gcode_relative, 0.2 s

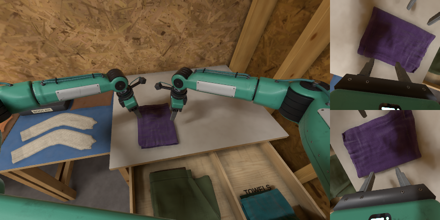R 623 34 230, 0 17 -99, 99 13 2, 62. L 610 206 233, 13 -22 -97, -87 -49 -1, 62. Base. Head 7 47. Camera 136 11 777, 67 8 -74, 12 -99 0

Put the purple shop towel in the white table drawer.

T1 G91 G1 X14.0 Y1.0 Z-3.5 A-1.2 B0.6 C5.6 S61.7
T2 G91 G1 X-8.6 Y-4.7 Z-3.6 A0.3 B0.5 C-6.3 S62.1
